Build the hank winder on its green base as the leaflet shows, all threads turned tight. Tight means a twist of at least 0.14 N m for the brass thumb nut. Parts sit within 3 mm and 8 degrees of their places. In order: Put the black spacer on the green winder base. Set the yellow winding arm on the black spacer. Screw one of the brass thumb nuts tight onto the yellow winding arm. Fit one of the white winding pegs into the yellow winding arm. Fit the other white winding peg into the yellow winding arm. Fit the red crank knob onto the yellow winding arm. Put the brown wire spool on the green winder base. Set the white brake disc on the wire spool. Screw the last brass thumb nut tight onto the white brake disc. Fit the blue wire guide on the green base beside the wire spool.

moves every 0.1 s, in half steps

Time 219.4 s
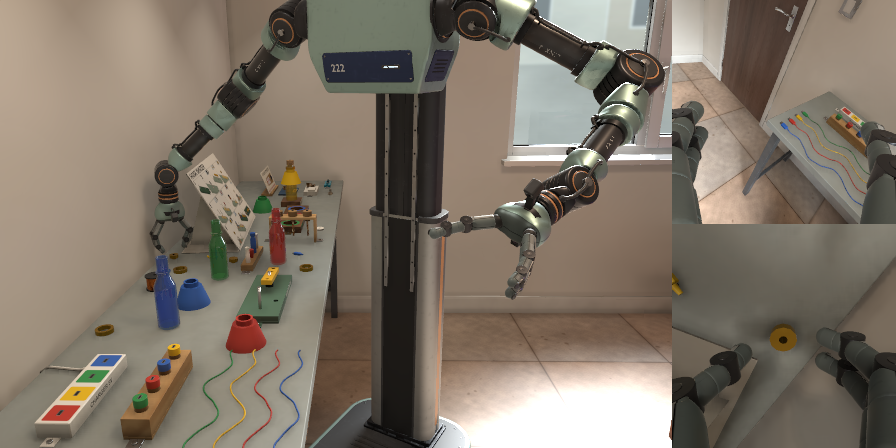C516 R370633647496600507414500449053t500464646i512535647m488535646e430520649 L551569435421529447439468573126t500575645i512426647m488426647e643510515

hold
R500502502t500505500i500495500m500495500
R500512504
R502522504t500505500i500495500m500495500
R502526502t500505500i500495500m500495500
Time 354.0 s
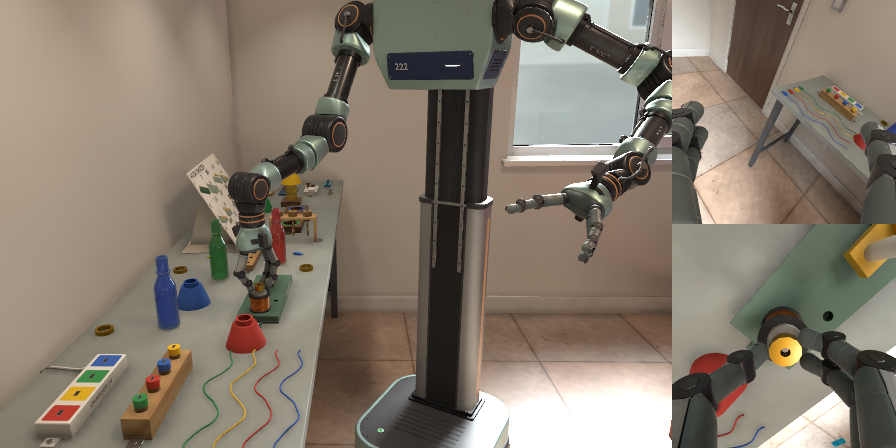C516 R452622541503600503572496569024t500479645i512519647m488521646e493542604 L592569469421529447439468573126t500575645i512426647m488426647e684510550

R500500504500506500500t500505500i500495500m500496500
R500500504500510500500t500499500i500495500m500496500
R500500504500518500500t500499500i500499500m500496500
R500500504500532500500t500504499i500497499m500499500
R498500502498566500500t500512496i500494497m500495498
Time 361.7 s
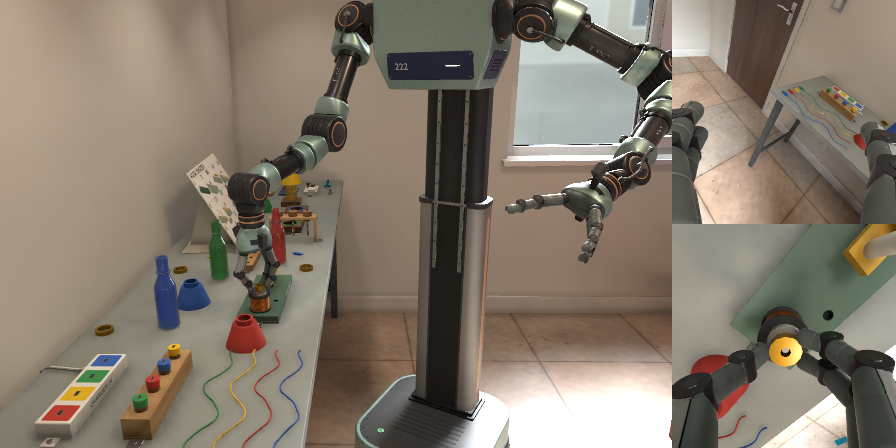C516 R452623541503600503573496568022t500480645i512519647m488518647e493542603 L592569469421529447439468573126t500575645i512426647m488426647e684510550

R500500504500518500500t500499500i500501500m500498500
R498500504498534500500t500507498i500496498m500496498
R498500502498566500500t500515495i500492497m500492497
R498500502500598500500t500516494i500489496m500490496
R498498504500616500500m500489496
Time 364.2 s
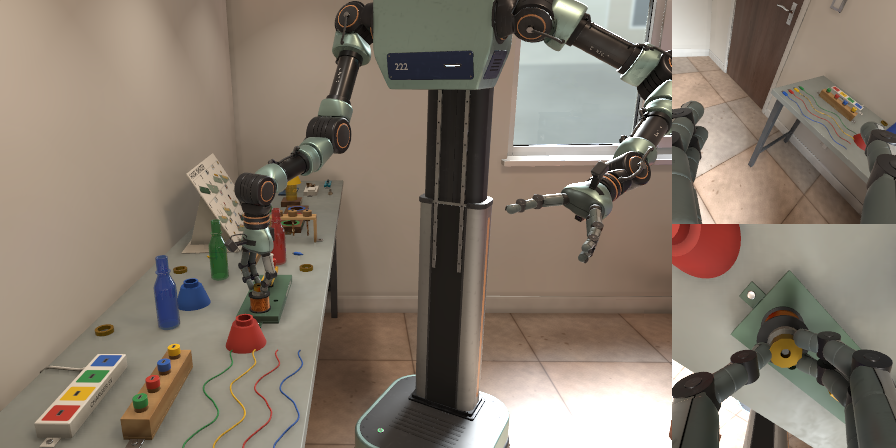C516 R453623541498600503438496578017t500482645i512516646m488517646e496543604 L592569469421529447439468573126t500575645i512426647m488426647e684510550

R498498500500620500500
R498498502500618500500
R498498502500618500500
R498498502500604500500
R498498502500562500500
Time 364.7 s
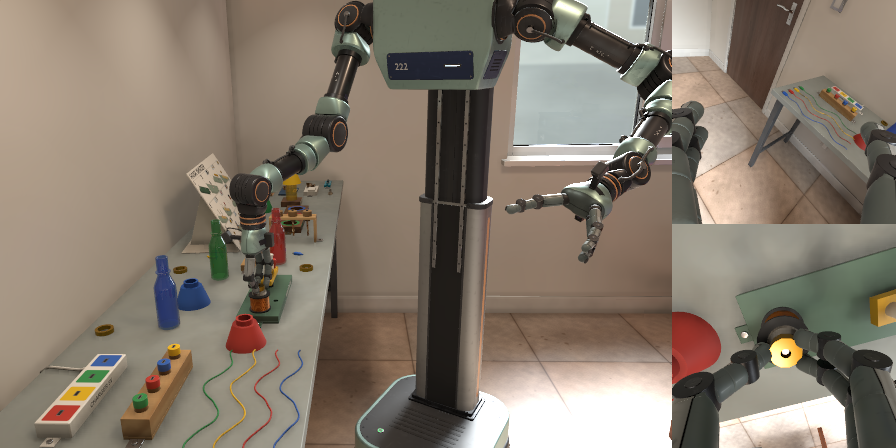C516 R452623541502600504533496594017t500482645i512516646m488517646e493542603 L592569469421529447439468573126t500575645i512426647m488426647e684510550

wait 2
R500498502500500500500
hold
Rt500510496i500493498m500491497
Rt500502499i500498499m500498499
R500496502500498500500t500499500i500501500m500501500
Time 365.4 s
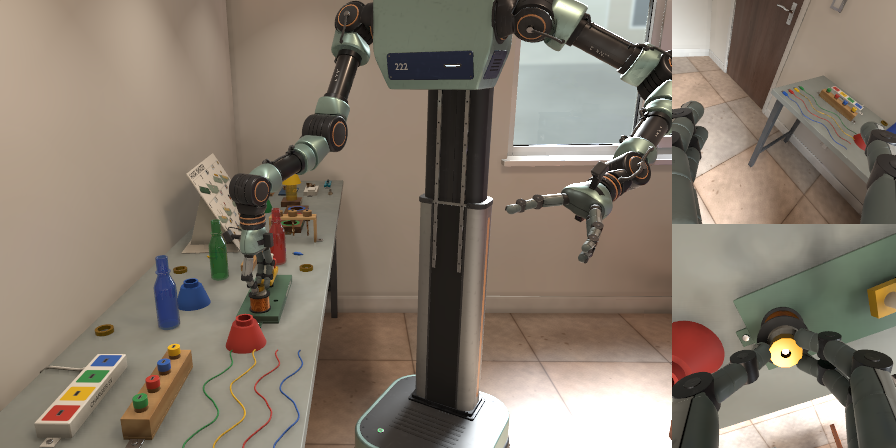C516 R452623541502600504536496593019t500481645i512517646m488518647e493542603 L592569469421529447439468573126t500575645i512426647m488426647e684510550

R500496502500494500500t500498500i500502500m500502500
R500496502500478500500t500497500i500503500m500503500
R500496504500438500500t500496500i500504500m500503500
R500498504498402500500t500497500m500503500
R502498504500384500500i500503500m500503500
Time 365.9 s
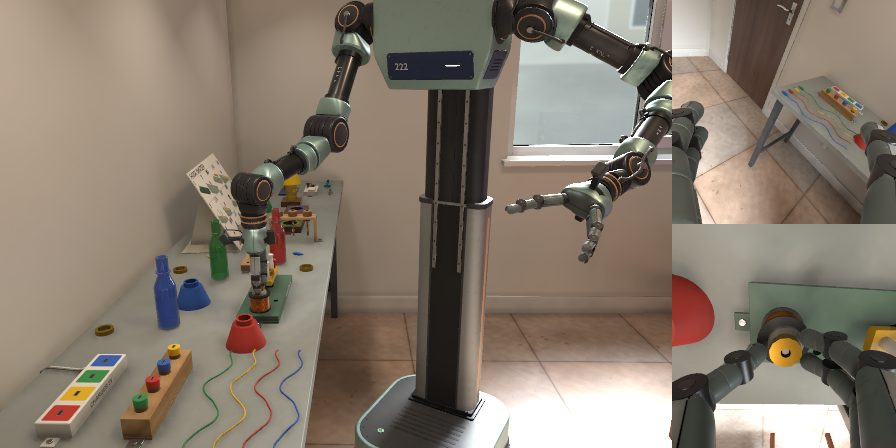C516 R452623541499600504483496599028t500476645i512521646m488522647e494542603 L592569469421529447439468573126t500575645i512426647m488426647e684510550

R502498504500382500500t500499500
R502498502500384500500
R500500504500384500500i500501500
R500498504500384500500
R500498506500384500500
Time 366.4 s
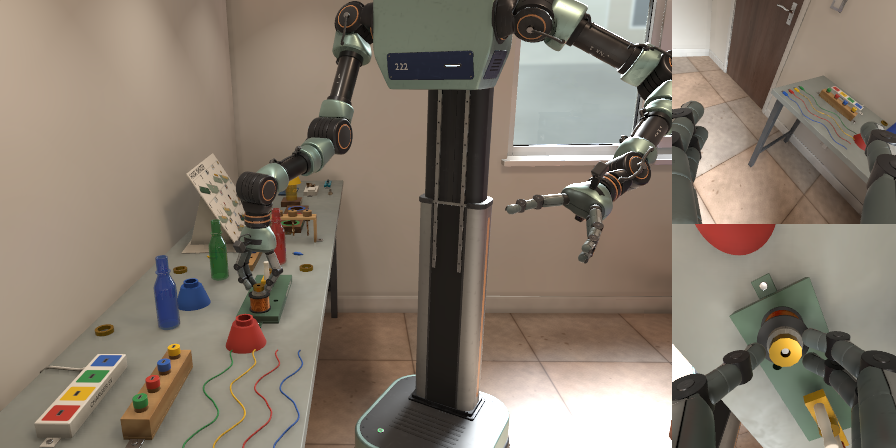C516 R453623542496600502405496532030t500476645i512523646m488523647e496544605 L592569469421529447439468573126t500575645i512426647m488426647e684510550

R500498504500384500500
R500500506500386498500
R498498504500388498500
R498498504500388500500
R498500502500388500500
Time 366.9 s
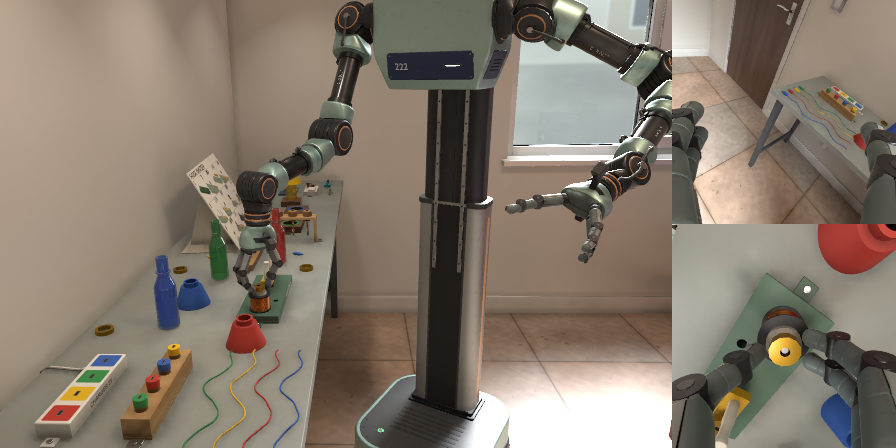C516 R453623542497600498425496434030t500476645i512523646m488523647e497545608 L592569469421529447439468573126t500575645i512426647m488426647e684510550

R498500504500386500500
R498498502500390500500
R498498504500386500500
R498498502500390498500
R498498502500390498500
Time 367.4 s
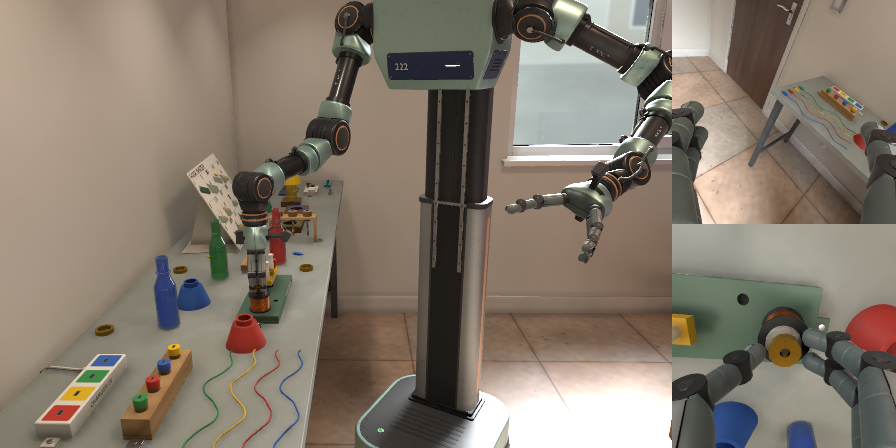C516 R452623542500600496509496400030t500476645i512523646m488523647e495545608 L592569469421529447439468573126t500575645i512426647m488426647e684510550

R498498502500424500500
R500498502500466500500
hold
hold
Rt500501500i500499500m500498500
R500500502498502500500t500504500i500495500m500495500
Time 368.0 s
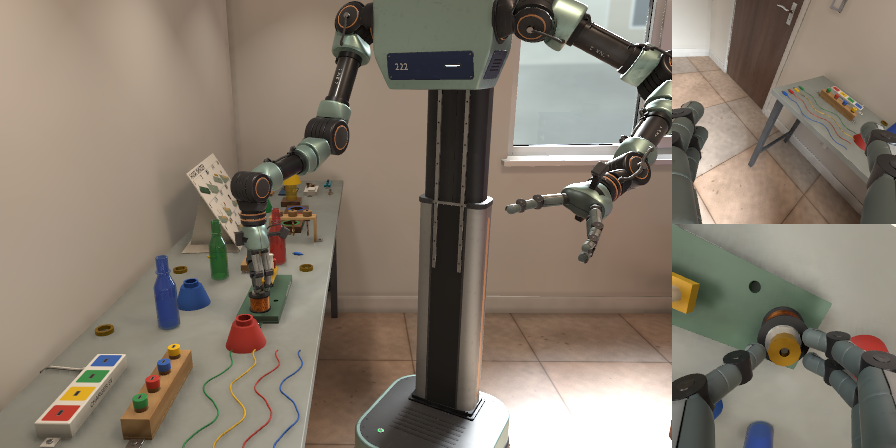C516 R452623542502600497542496409030t500476645i512523646m488523647e494544608 L592569469421529447439468573126t500575645i512426647m488426647e684510550

Rm500495500
R498500504500504500500t500504500i500495500m500495500
R498500502500506500500t500499500i500495500m500495500
R500500502500510500500t500499500i500495500m500495500
R500500502500518500500t500500501i500501500m500499500
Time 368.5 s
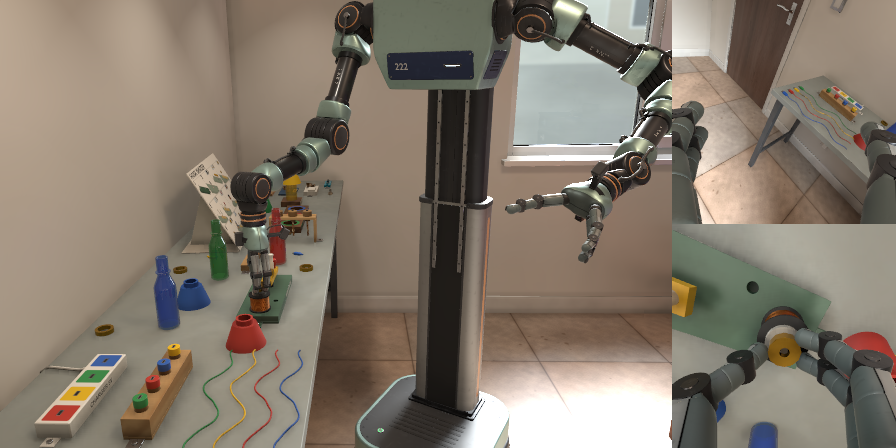C516 R452623542502600496538496407022t500478645i512517647m488517647e494544608 L592569469421529447439468573126t500575645i512426647m488426647e684510550

R500500504500532500500t500510497i500494498m500493497
R500498504500558500500t500520492i500487495m500486494
R500498504500584500500t500525488i500481492m500481491
R502498502500598500500
R502496502500598500500i500481492m500481492
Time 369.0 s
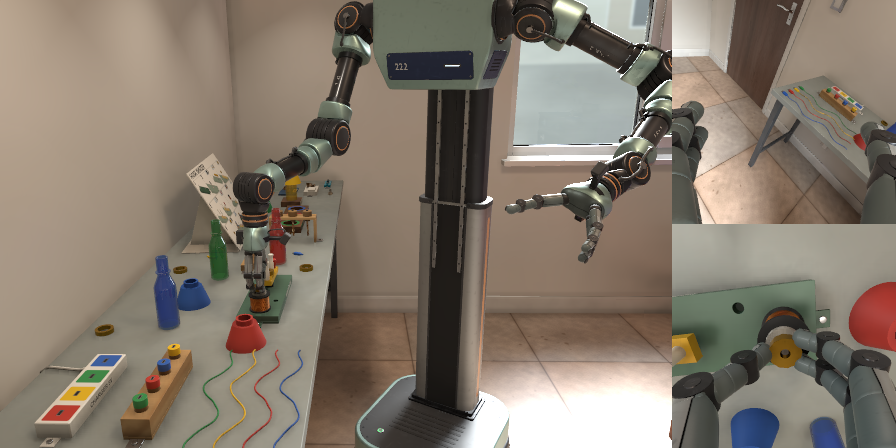C516 R452623542499600496480496402016t500482644i512515646m488515646e496545608 L592569469421529447439468573126t500575645i512426647m488426647e684510550

R502496502500600500500
R500496500500598500500
R500496500500600502500
R502496500500596502500
R500496500498582500500
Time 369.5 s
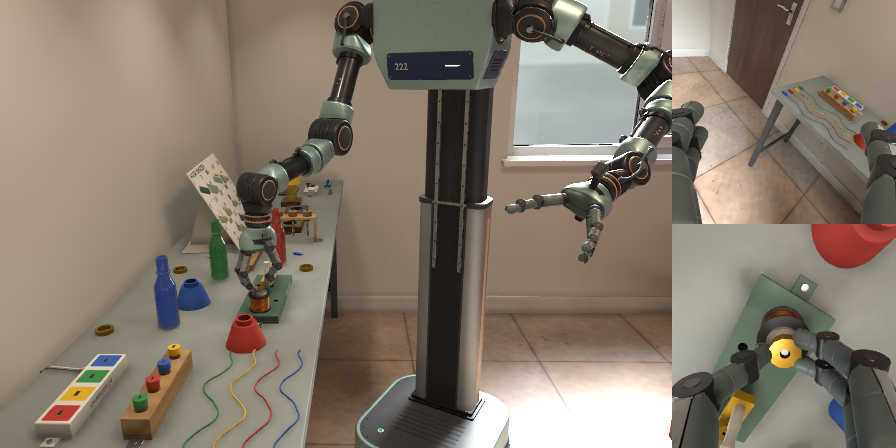C516 R453623542496600499410496457016t500482644i512515646m488515646e497545607 L592569469421529447439468573126t500575645i512426647m488426647e684510550

R500496500498566500500
R500496500500558500500
R500496500500556500500
R500496500500556500500
R500496500500556500500
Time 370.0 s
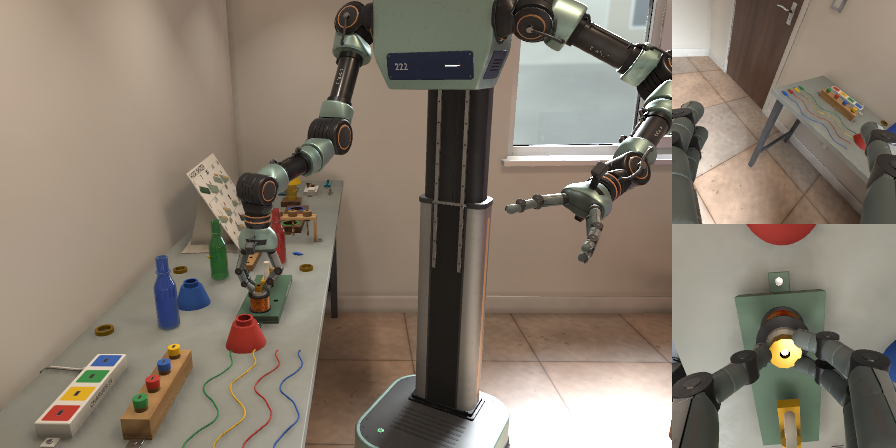C516 R453623542496600501401496512016t500482644i512515646m488515646e497544606 L592569469421529447439468573126t500575645i512426647m488426647e684510550

R500496500500556500500
R500496502498556500500
R500496502498556500500
R500496502500556500500
R500498502500498500500
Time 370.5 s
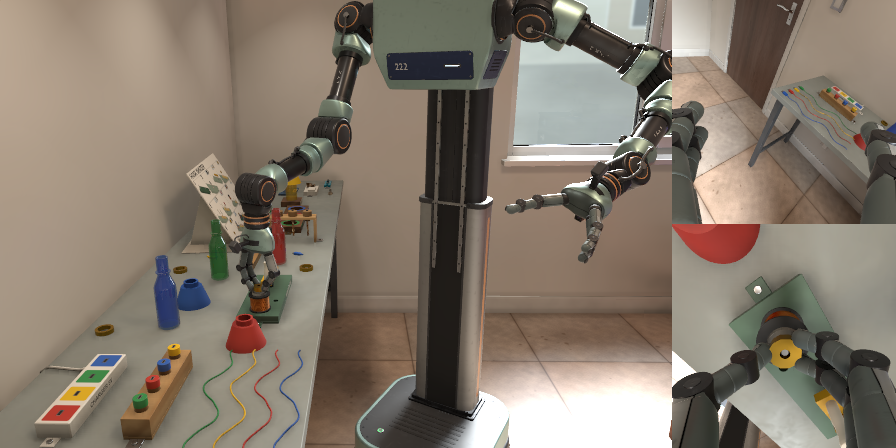C516 R452623542497600502419496559016t500482644i512514646m488515646e496543605 L592569469421529447439468573126t500575645i512426647m488426647e684510550

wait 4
Rt500520491i500483493m500483493
Rt500509496i500492497m500492497
Rt500499500i500501500m500501500
Rt500498500i500502500m500502500
R500496502t500498500i500503500m500503500
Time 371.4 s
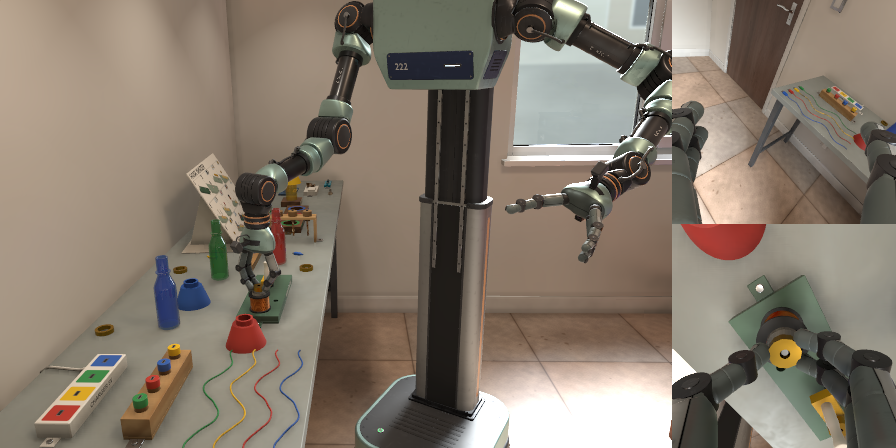C516 R452623542497600502413496550020t500480645i512517646m488517646e496544605 L592569469421529447439468573126t500575645i512426647m488426647e684510550

R500492502t500497500i500503500m500504500
R500476504t500490500i500512500m500511500
R500460508t500488501i500514500m500516500
R501448532496492504500t500491501m500512500
R504444560492484506500m500506500
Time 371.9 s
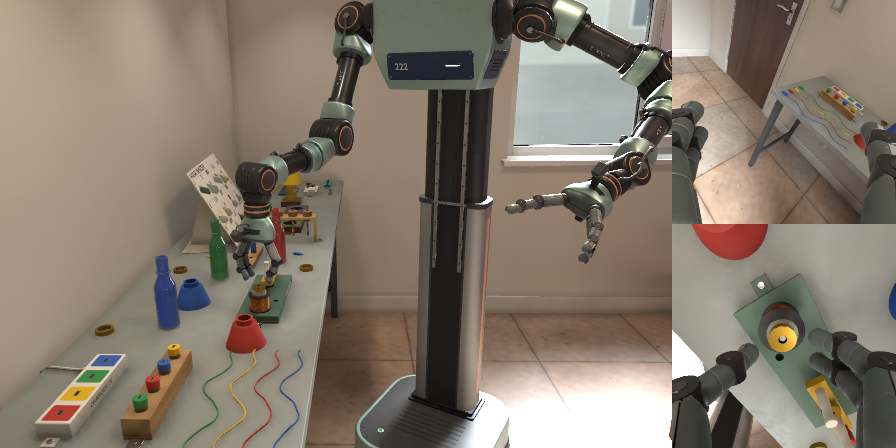C516 R453617542496600501413496549042t500470645i512528646m488529647e498546610 L592569469421529447439468573126t500575645i512426647m488426647e684510550

R501452588488480510500t500498500m500501500
R494464606483478517500
R488476617483474521500
R481480623485470523500
R473480621493468520500
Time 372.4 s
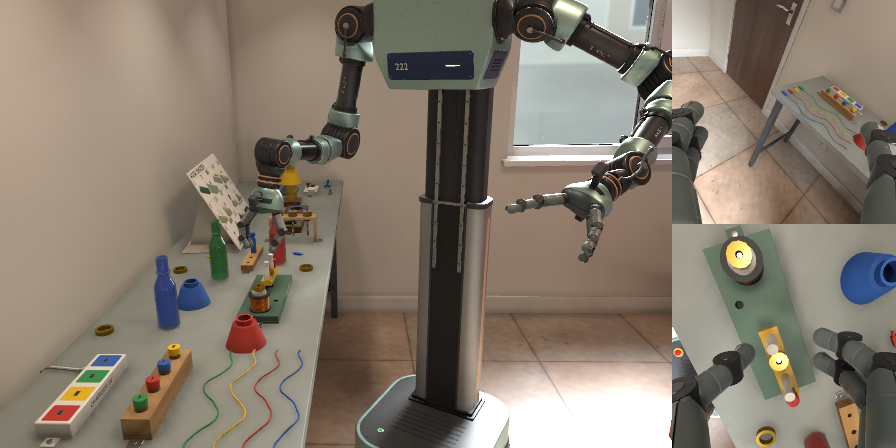C516 R450606571481597484405486529048t500467645i512532646m488532647e503551648 L592569469421529447439468573126t500575645i512426647m488426647e684510550

R466478617505468516500
R460480614515468513500
R456482612518470511500
R454482612518470509500
R456484608520472507500
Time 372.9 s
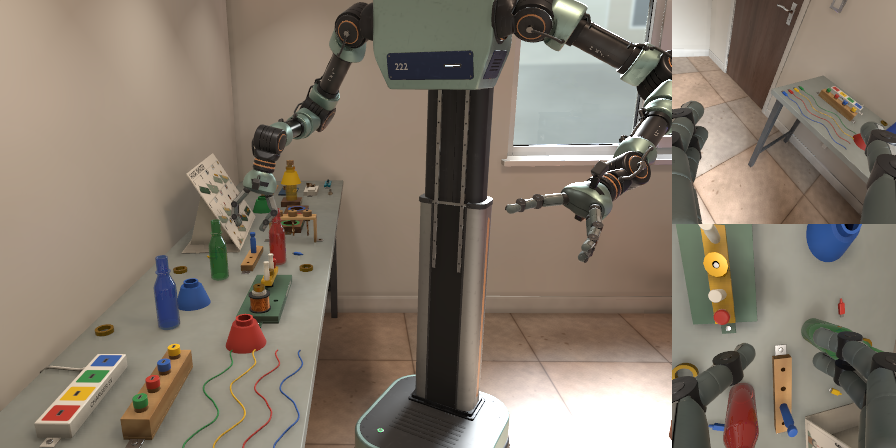C516 R440601601473596488404473497048t500467645i512532646m488532647e483531682 L592569469421529447439468573126t500575645i512426647m488426647e684510550

R456488604522474503500
R454492608528474495500
R458502612534474487500
R472518607535476481500
R490538596533480479500
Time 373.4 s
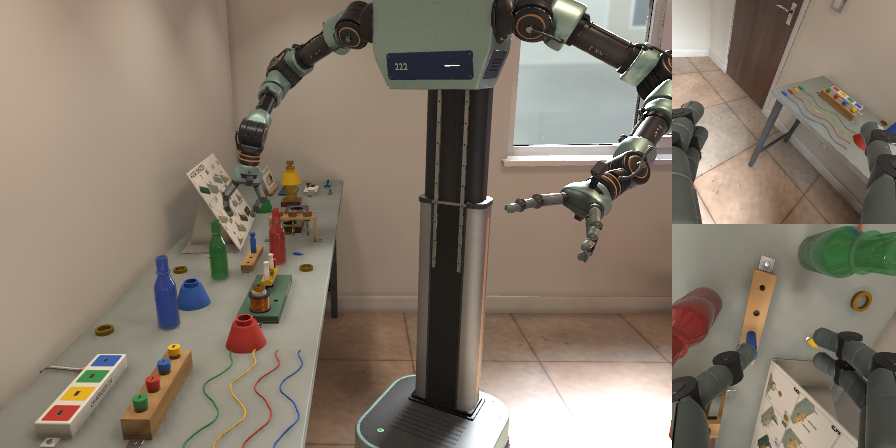C516 R429602631481598508407485468048t500467645i512532646m488532647e462501689 L592569469421529447439468573126t500575645i512426647m488426647e684510550

R517560569525486481500
R536568543515492485500
R535554519508496492500
R522532505
R510514500502500500500
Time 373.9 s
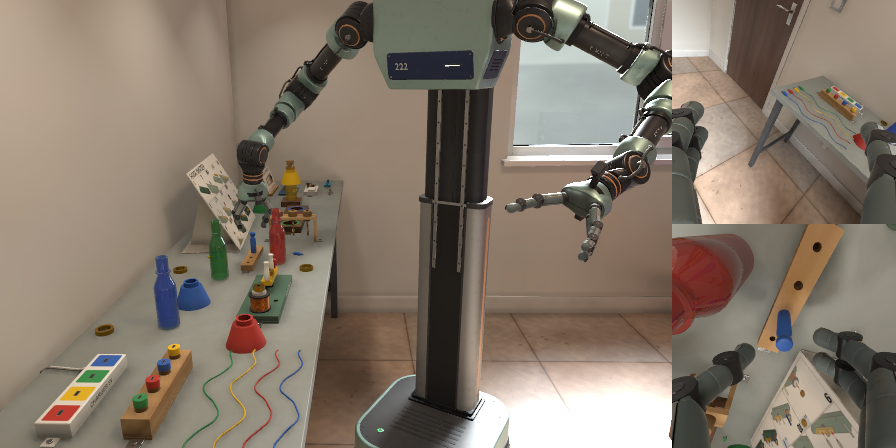C516 R436616641492598520408500460048t500467645i512532646m488532647e475519689 L592569470421529447439468573126t500575645i512426647m488426647e684510550

hold
hold
hold
R500498502
Rt500503500i500497500m500497500
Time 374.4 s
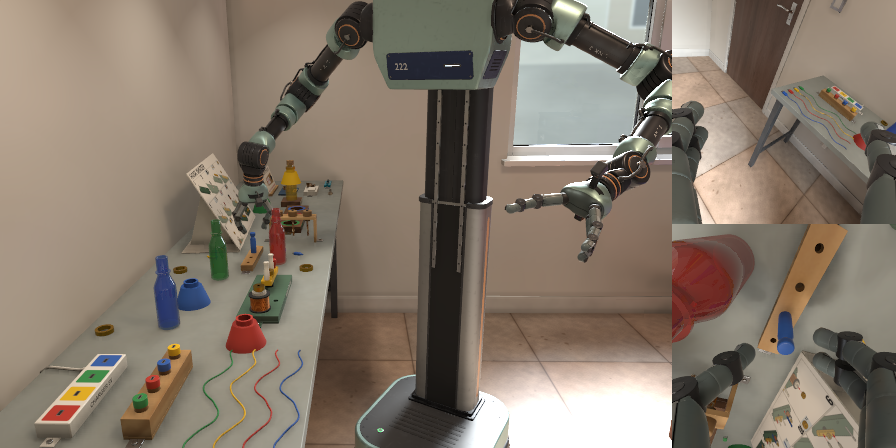C516 R436617641492597521408501460048t500467645i512532646m488532647e476519688 L592569469421529447439468573126t500575645i512426647m488426647e684510550

R500510504t500505500i500495500m500495500
R498526506m500495500
R496538508500500502500t500505500i500495500m500495500
R496546508t500505500i500496500m500495500
R498546510t500505500i500496500m500495500
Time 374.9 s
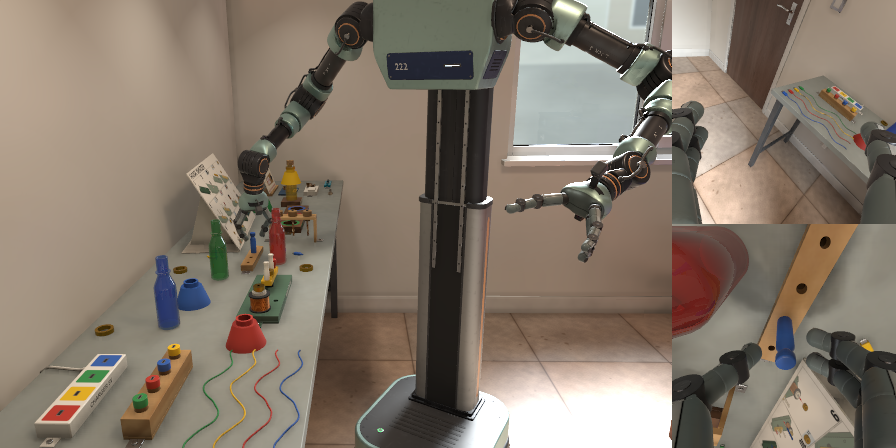C516 R435623643491597521408500460037t500472645i512527646m488527647e480526685 L592569469421529447439468573126t500575645i512426647m488426647e684510550

R498540508t500505500i500496500m500495500
R498528508t500505500i500496500m500495500
R498516506t500505500i500496500m500495500
R498508502t500505500i500496500m500495500
Rt500505500i500496500m500495500
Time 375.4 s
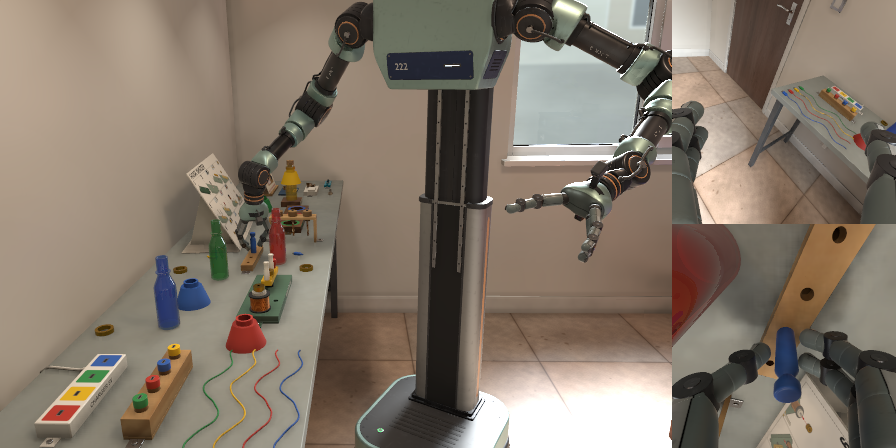C516 R434632644491597521408500460022t500481645i512520646m488519647e484531682 L592569469421529447439468573126t500575645i512426647m488426647e684510550

Rt500505500i500496500m500495500
Rt500505500i500496500m500495500
Rt500505500i500496500m500495500
Rt500501500i500496500m500495500
Rt500499500i500496501m500500499
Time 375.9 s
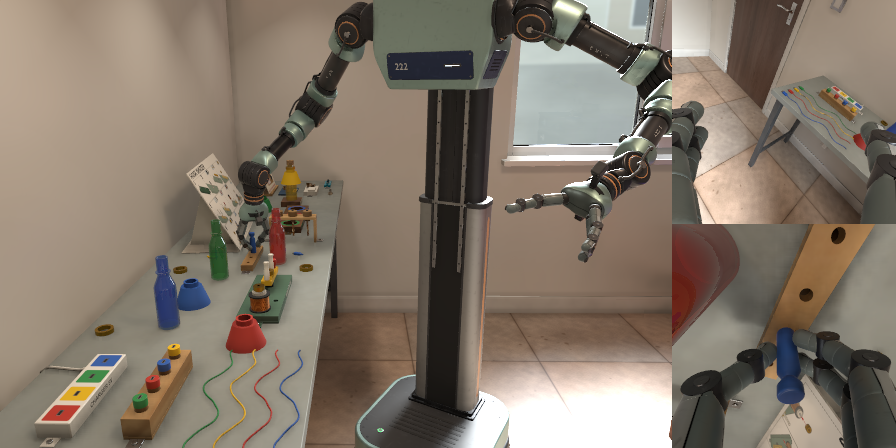C516 R434632644491597521408500460011t500486646i512515646m488514647e484531682 L592569469421529447439468573126t500575645i512426647m488426647e684510550

Ri500496500m500500499
Ri500495500
Rt500502500i500499500m500499500
Rt500506498i500497499m500496499
Rt500508497i500496498m500495499
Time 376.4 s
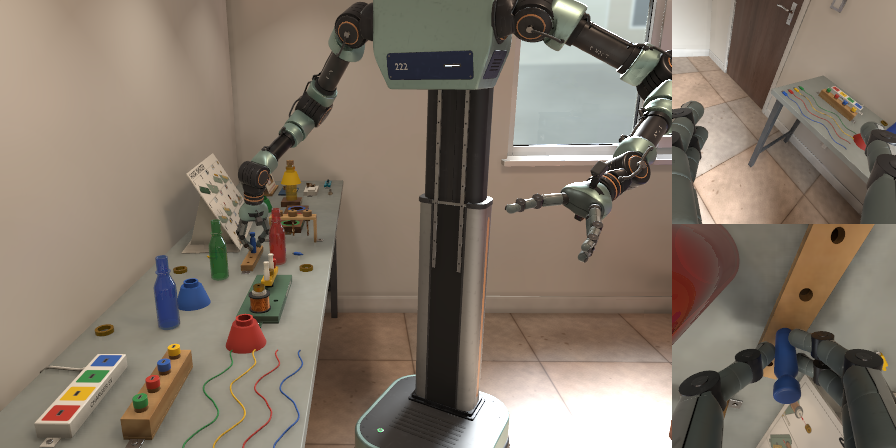C516 R434632644491597521408500460011t500485646i512512647m488514647e484531682 L592569469421529447439468573126t500575645i512426647m488426647e684510550

Rt500508497i500495498
Rt500508497i500494498m500494498
hold
Rt500507497
hold
R500500500
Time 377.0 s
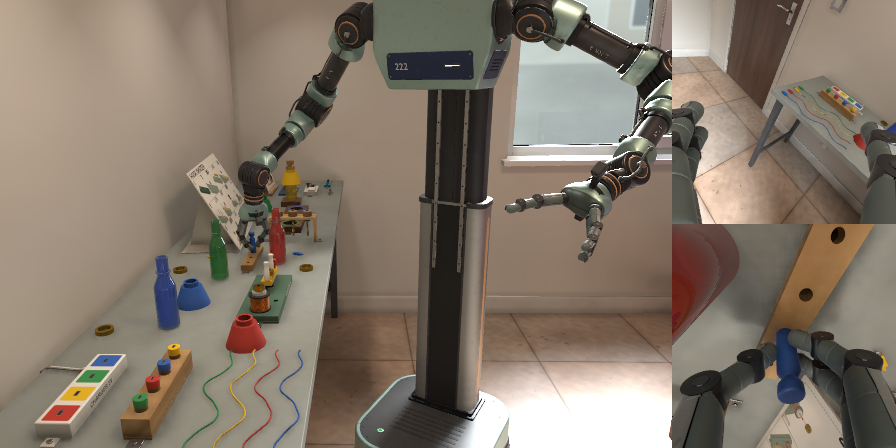C516 R434632644491597521408500460009t500487645i512512647m488513647e484531682 L592569469421529447439468573126t500575645i512426647m488426647e684510550

hold
hold
hold
R500480500
R500458500498498500500
R498430496496484498500
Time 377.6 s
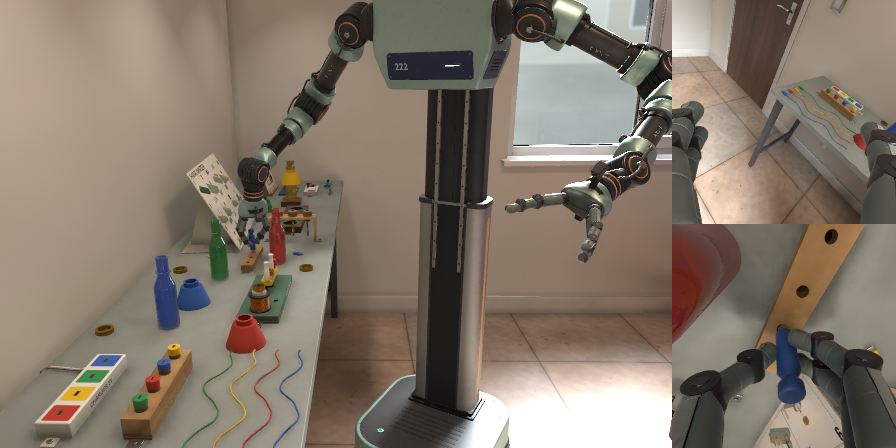C516 R434627644490597520409499460009t500487645i512512647m488513647e481528685 L592569469421529447439468573126t500575645i512426647m488426647e684510550

R496410488496466496500
R495408464494454498500
R496416440492446500500t500508497i500493497m500493497
R503438420490442500500t500509497m500492497
R511458408492440502500t500510496i500492497
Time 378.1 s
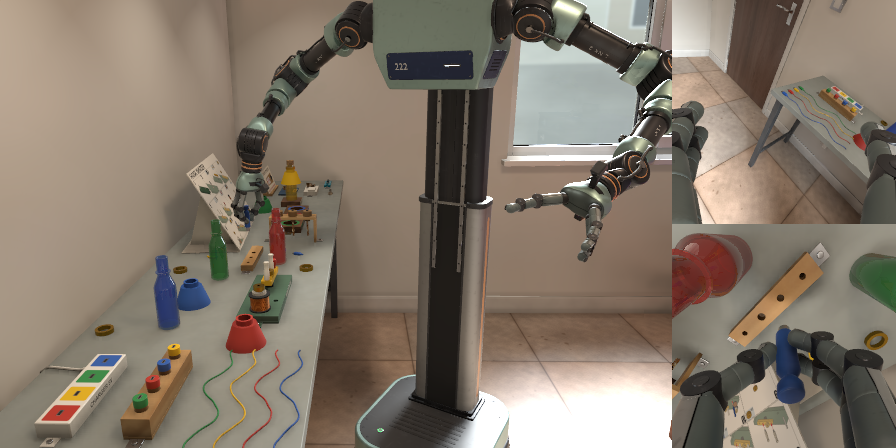C516 R433606632485598509434496425008t500487645i512511647m488513646e467508690 L592569469421529447439468573126t500575645i512426647m488426647e684510550

R518472405494438504500t500508496i500494497m500493497
R523478407494436504500t500506497i500495498m500494498
R527484409498438502500
R531488407500436502500
R533492407500434502500m500495498
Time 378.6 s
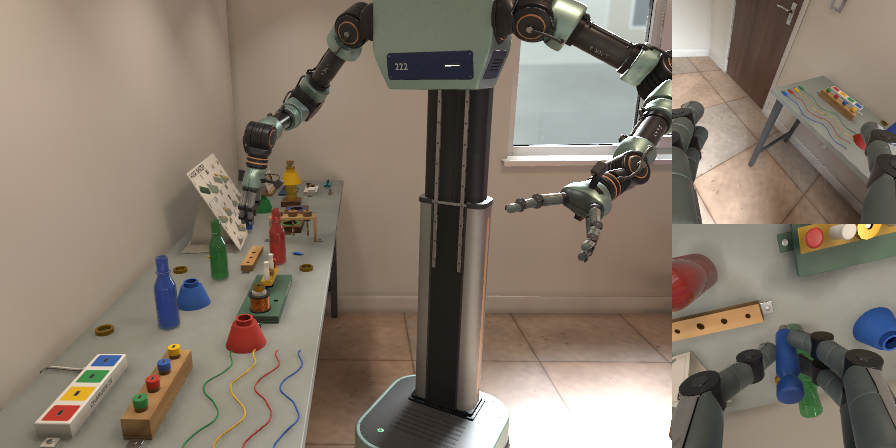C516 R439601605481598495487492401008t500486645i512511646m488512646e478529681 L592569469421529447439468573126t500575645i512426647m488426647e684510550

R535494411502434504500
R537494411502434504500
R539496410502434504500
R539500410502434504500
R541504410502436502500
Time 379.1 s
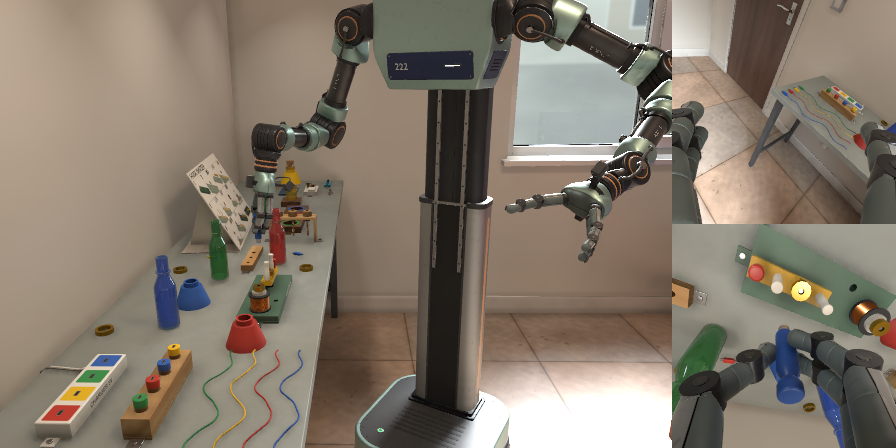C516 R449600580484598486546495411008t500486645i512511646m488513646e495547659 L592569469421529447439468573126t500575645i512426647m488426647e684510550

R543510410502436502500
R543520412502436502500
R537544425502438502500
R532568437502440502500
R518582457500448504500
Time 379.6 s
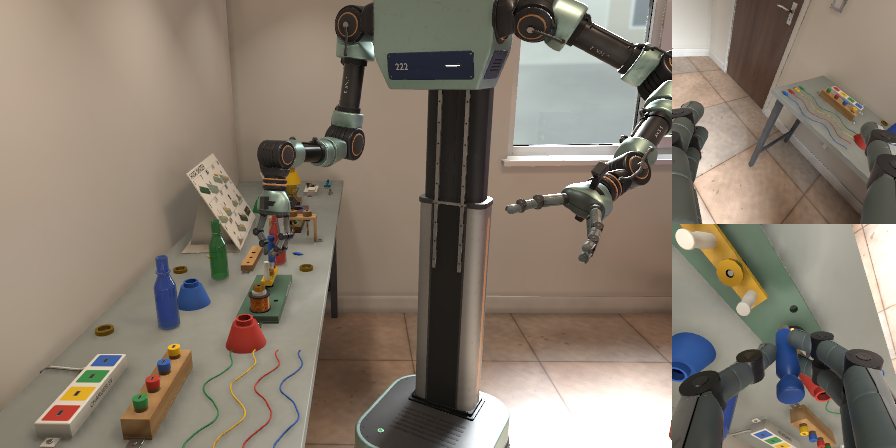C516 R459608559492598482584497446008t500486645i512511646m488513646e507553635 L592569469421529447439468573126t500575645i512426647m488426647e684510550

R507584474496456504500t500508497i500494497m500493497
R500568488496468504500t500509497i500493497m500492497
R498544494496480504500t500510496
R500520498
R500504502500498500500t500506498i500496499m500495498
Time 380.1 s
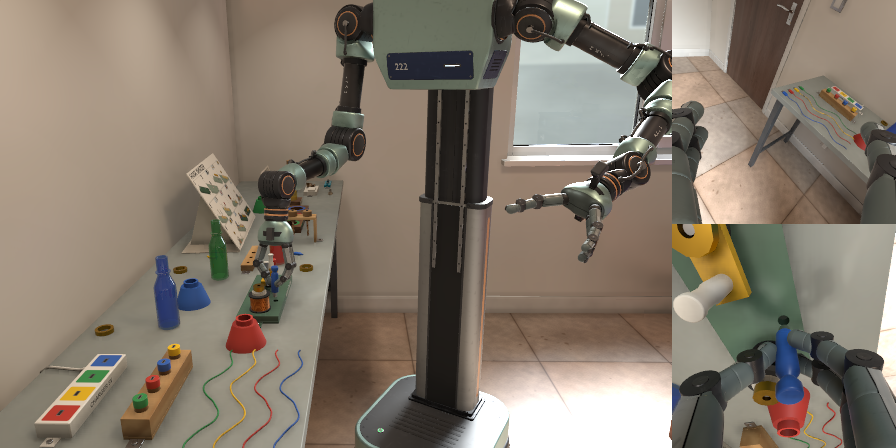C516 R460625553494597478597500475008t500486645i512511646m488512646e507552631 L592569469421529447439468573126t500575645i512426647m488426647e684510550

hold
hold
Ri500495498
hold
hold
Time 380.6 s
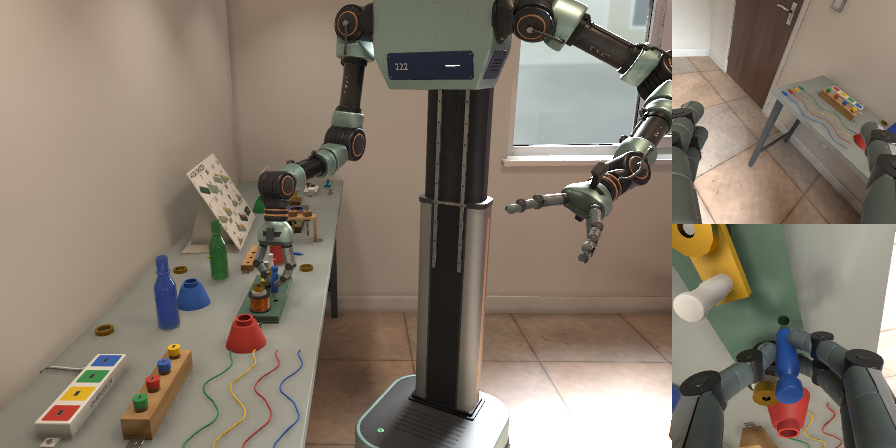C516 R460625553495598479597500475009t500486645i512511646m488512646e507552630 L592569469421529447439468573126t500575645i512426647m488426647e684510550

R498498504
hold
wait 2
R500502502
R500506504502500496500
R498508504504500494500
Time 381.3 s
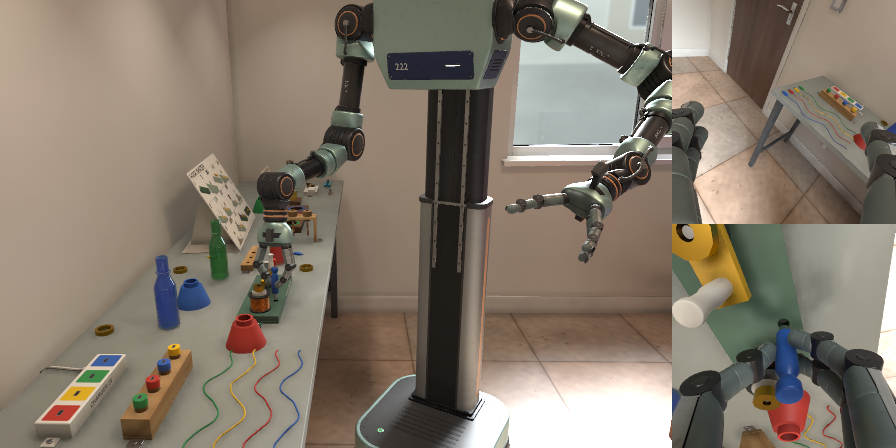C516 R460626554496598480597498475009t500486645i512511646m488512646e506552630 L592569469421529447439468573126t500575645i512426647m488426647e684510550

R498508502504500496500
R500508502
R500506504
R500504502
R500504502
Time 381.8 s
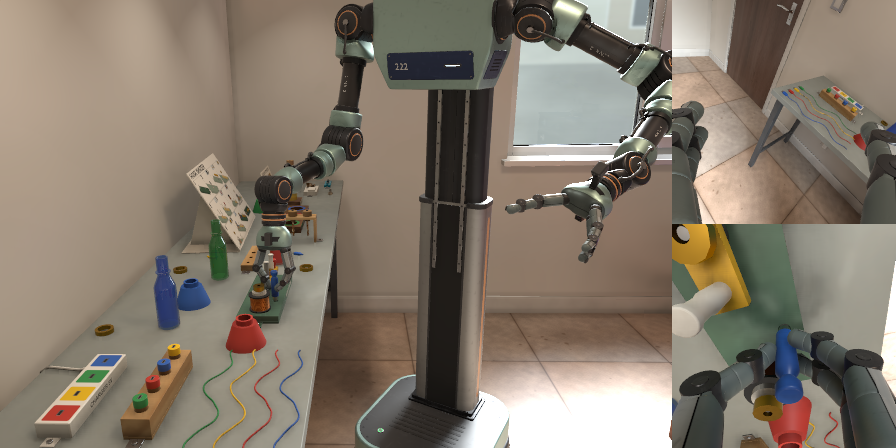C516 R460628554498598481597498475009t500486645i512511646m488512646e505552629 L592569469421529447439468573126t500575645i512426647m488426647e684510550

R500506502
R500508502
R500508502
R500508502
R498506502
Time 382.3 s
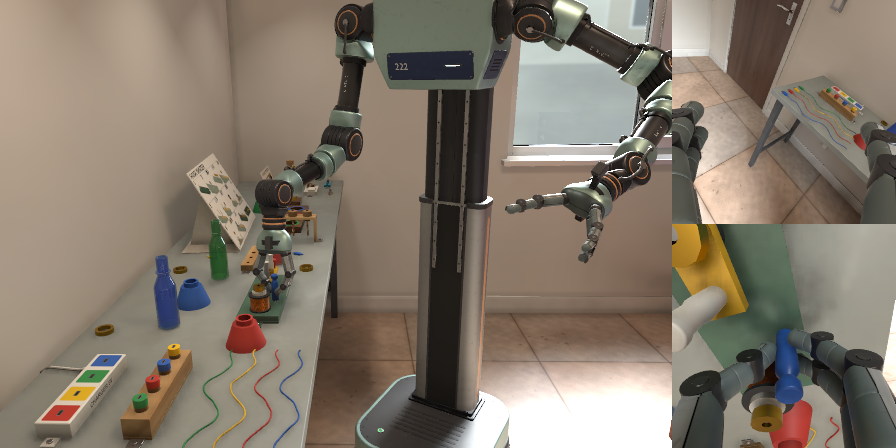C516 R460631554498598481597498475009t500486645i512511646m488512646e505552628 L592569469421529447439468573126t500575645i512426647m488426647e684510550

R500504502
hold
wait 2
Rt500503499i500498499m500497499
R498498502500498500500t500499500i500499500m500499500
Rt500498500i500502500m500502500
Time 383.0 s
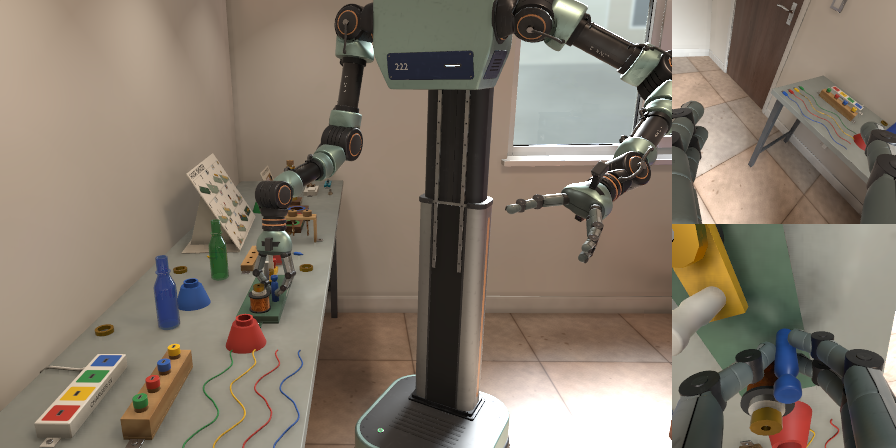C516 R460631554498598481597498476010t500485646i512512646m488513646e505552628 L592569469421529447439468573126t500575645i512426647m488426647e684510550

R500500502500500500500t500497500i500503500m500503500
Rt500497500i500504500m500504500
R500498502t500493500i500510500m500509500
R500496504t500485500i500517500m500516500
R500492504t500479500i500523500m500523500
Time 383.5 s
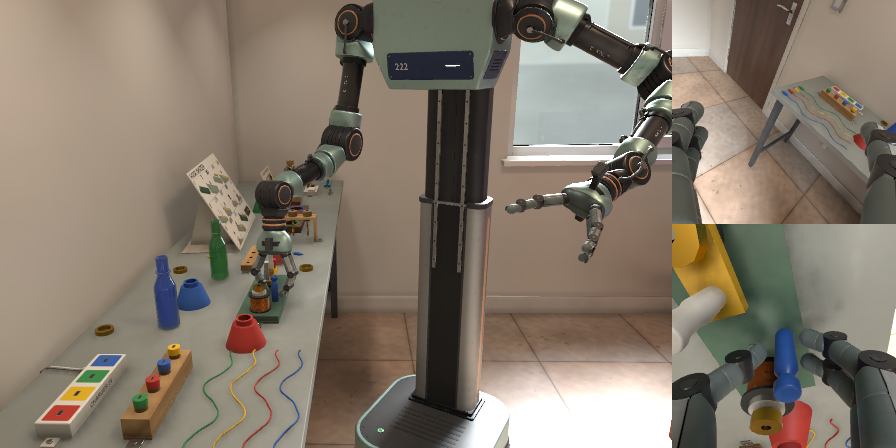C516 R460631554498598481597498475034t500473646i512524647m488525646e505552628 L592569469421529447439468573126t500575645i512426647m488426647e684510550

R500478502t500479500i500522500m500521500
R498460502
R498436502
R502416506m500503500
R511404520
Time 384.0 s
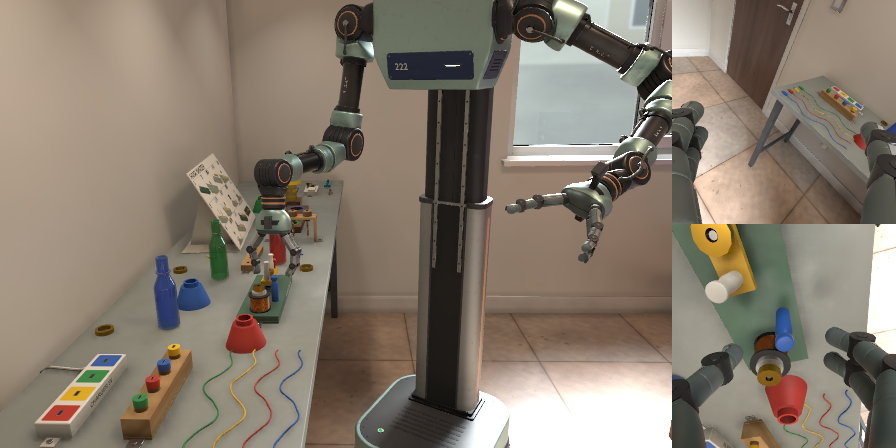C516 R461615554497598481597498475069t500456646i512542647m488542646e506552631 L592569469421529447439468573126t500575645i512426647m488426647e684510550

R521406535
R534432555
R540456565
R534472555
R523480535
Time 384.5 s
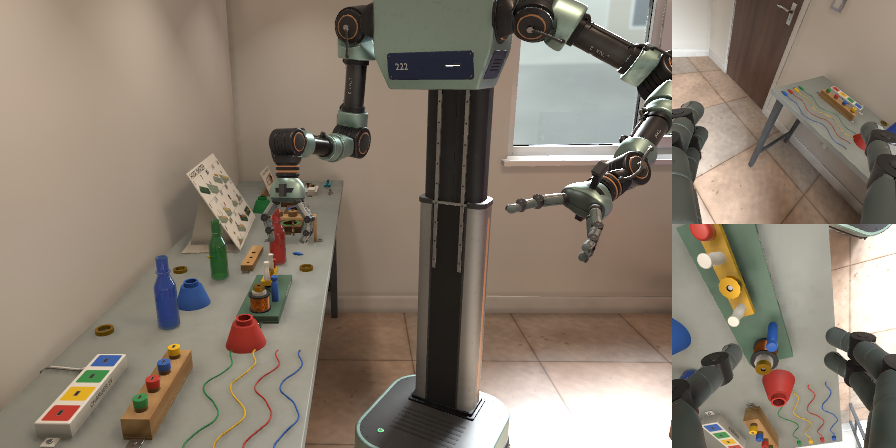C516 R469601567497598481597498475069t500456646i512543647m488543646e511553645 L592569469421529447439468573126t500575645i512426647m488426647e684510550

R511490516
hold
hold
hold
hold
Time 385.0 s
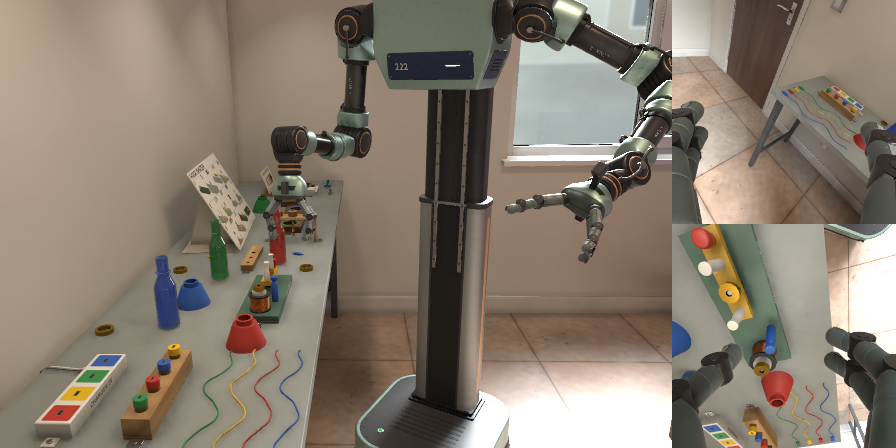C516 R470600568498598481597498475069t500456646i512543647m488543646e512553647 L592569469421529447439468573126t500575645i512426647m488426647e684510550

R500498504
hold
hold
hold
hold
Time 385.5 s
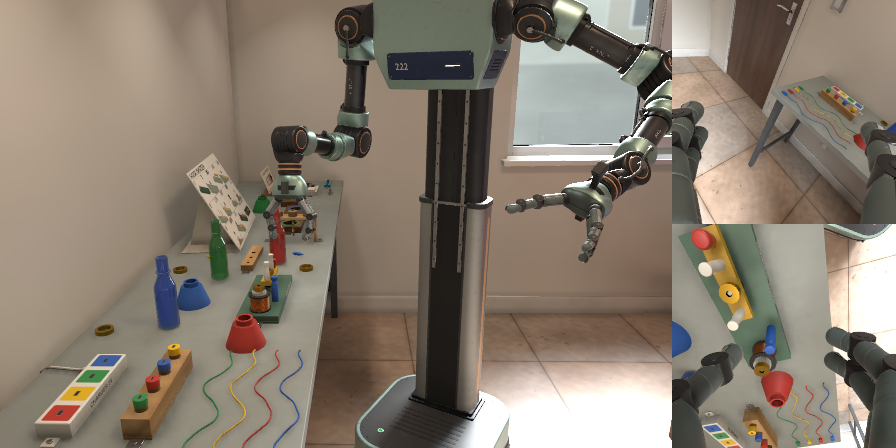C516 R470600568498598481597498476069t500456646i512543646m488543646e512553647 L592569469421529447439468573126t500575645i512426647m488426647e684510550

hold
hold
hold
hold
hold
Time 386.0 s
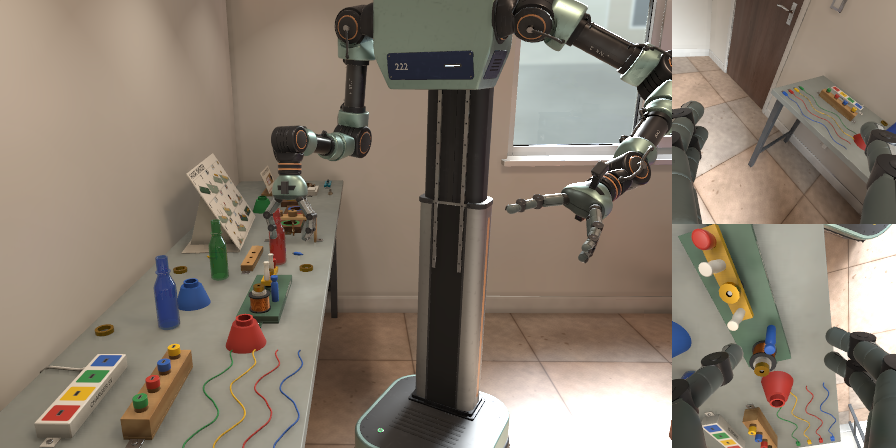C516 R470600568498598481597498476069t500456646i512543646m488543646e512553647 L592569469421529447439468573126t500575645i512426647m488426647e684510550

done
